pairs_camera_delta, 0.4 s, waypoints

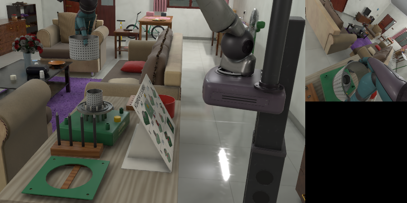R -281 -243 1274, -3 94 35, -39 -33 86, 96, tips 15 -16 120, 21 111 120, 4 110 124, -12 107 121, -28 107 100. Base. Camera 666, 3 -94 -35

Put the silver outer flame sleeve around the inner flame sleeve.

position x=+15 y=+7 z=+80 rotation rx=+0.1 ry=+0.0 rz=+0.1 thumb thumb_x=-4 thumb_y=+9 thumb_z=+2 index index_x=-2 index_y=-9 index_z=+3 middle middle_x=+1 middle_y=-10 middle_z=+2 ring ring_x=+2 ring_y=-9 ring_z=+2 little little_x=+0 little_y=+0 little_z=+0
